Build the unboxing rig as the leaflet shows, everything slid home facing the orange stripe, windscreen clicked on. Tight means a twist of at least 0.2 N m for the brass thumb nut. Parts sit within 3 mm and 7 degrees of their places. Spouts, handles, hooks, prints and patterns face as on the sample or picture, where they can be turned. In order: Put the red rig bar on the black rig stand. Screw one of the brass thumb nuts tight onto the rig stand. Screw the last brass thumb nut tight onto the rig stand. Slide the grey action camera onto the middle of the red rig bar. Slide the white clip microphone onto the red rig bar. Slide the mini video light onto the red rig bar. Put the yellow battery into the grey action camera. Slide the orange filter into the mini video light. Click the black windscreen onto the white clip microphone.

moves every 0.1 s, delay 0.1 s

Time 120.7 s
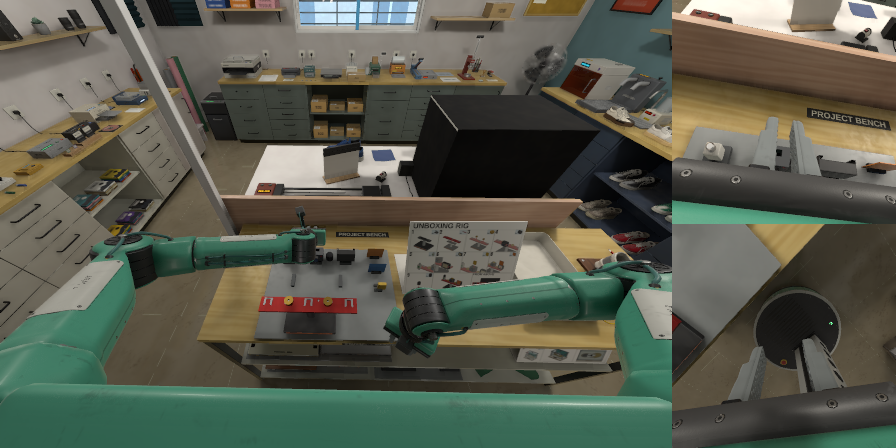C547 R539665290500600500582500443040e631594290 L476657382502559581600500498014e388600310 E501547

L500511499500500500540
L500523499500500500540
L499534499500500500532
L499542498
L499545498
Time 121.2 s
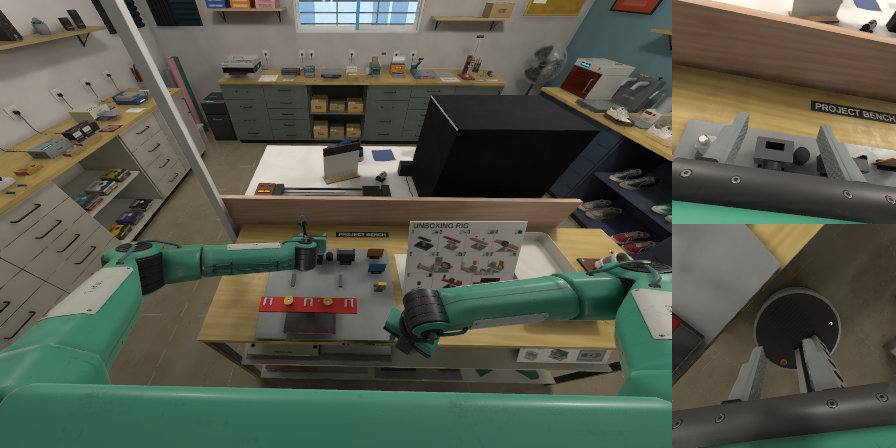C547 R539665290500600500582500443040e631594290 L476672382502559581600500498073e392607308 E501547

L500543499
L500537499
L500526498
L499515498
L499506499
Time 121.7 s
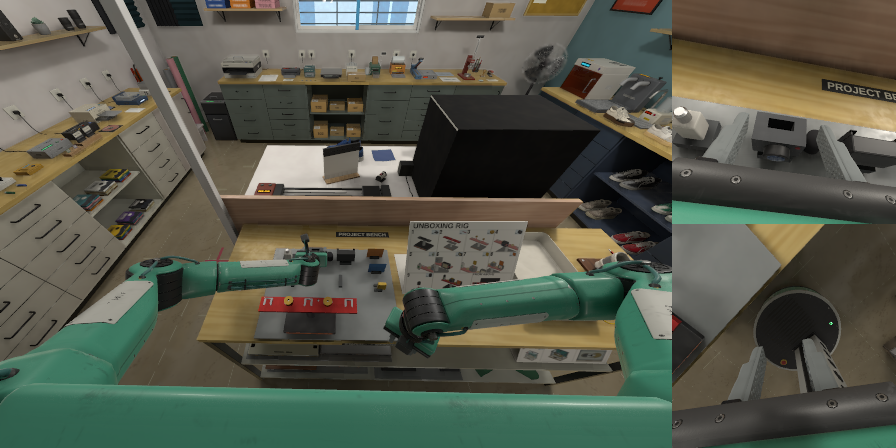C547 R539665290500600500582500443040e631594290 L476689382502559581600500498073e397616305 E501547

hold
hold
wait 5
R498500500501498500474 L499503500
R497500502502495500500 L499508501
R494501505503491499500 L500513505
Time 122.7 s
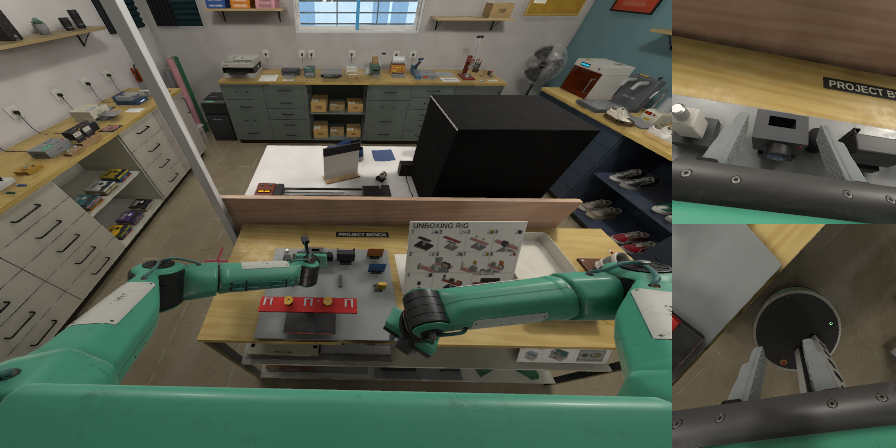C547 R539665290500600501583500445028e630594291 L475691382502559581600500498073e398617305 E501547

R491501508504488499500 L499516510
R490502510506485499500 L499515511
R490502510507483499500 L500512508
R489502510506483500500e489496513 L500508506
R489501510506483500500e490495513 L500505504500500500460e509499504
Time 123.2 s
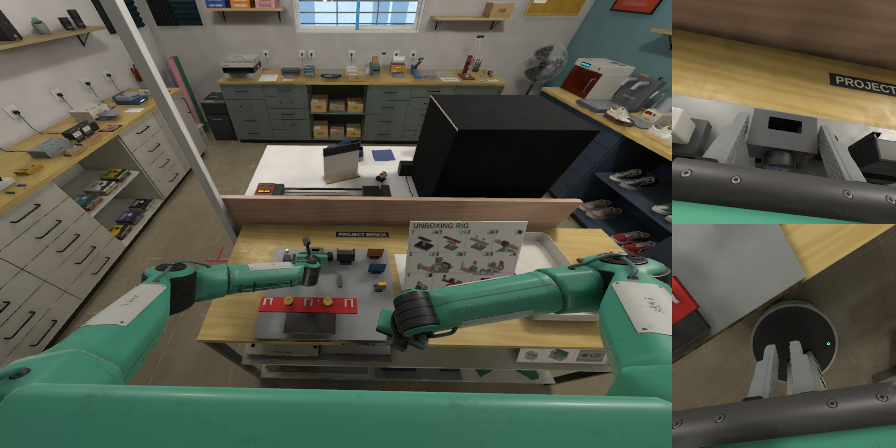C548 R534666295500599510595503469014e625594297 L476699387502559581600500498073e404620305 E501547

R489501510506483499500e490496511 L500502501500500500460
R488502510506483499500e490497511 L499499500500500500460
R488502510507483500500e490496510 L499493499500500500490
R489501510507483500500 L499487498500500500490
R488501509506483499500 L499480492500499500490
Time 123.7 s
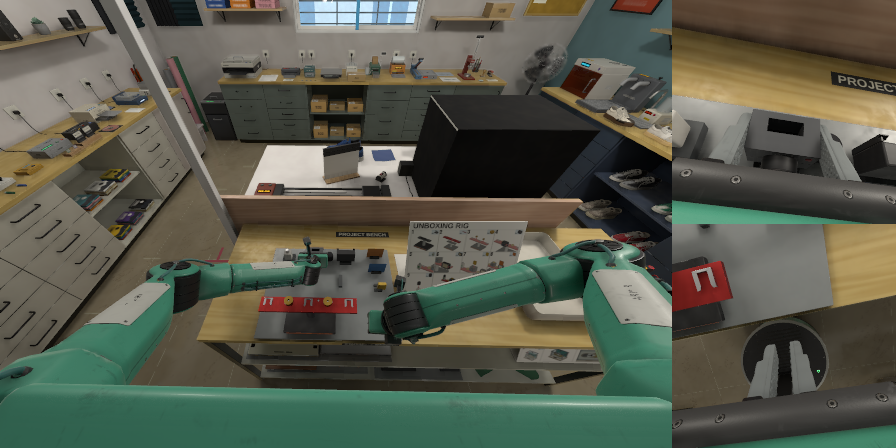C548 R528668302496598522600504502014e619592302 L476699388502559581600500498066e403618306 E501547

R488502509506483499500 L500477483
R488502509506483500500 L499475470
R488501510506484501500e496494506 L499475459
R487501509506483502500e497492506 L499474453
R487501509506483503500e499492504 L499474452
